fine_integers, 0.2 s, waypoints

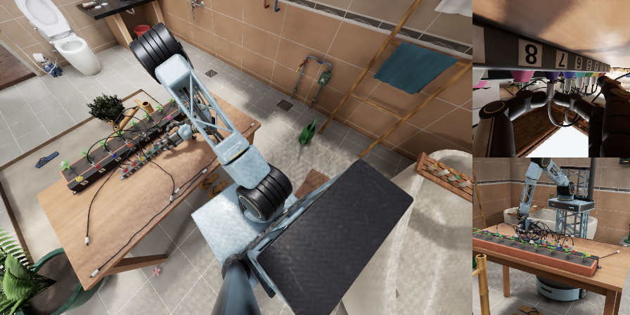R 717 136 80, 58 78 -23, -80 60 -1, 9, tips 0 -19 157, 30 94 177, 0 14 161, -30 95 176. Base. Camera -8 163 831, 39 -30 -87, -61 -79 0
71685,13615,8025,-8336,16504,6521,925,0,-1901,15719,3034,9450,17654,0,1354,16084,-3034,9459,17646,0,0,0

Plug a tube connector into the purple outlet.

71835,13640,8408,-8311,16523,6553,2527,0,-2701,15719,3034,11150,16754,0,2354,15984,-3034,11159,16746,3,0,4
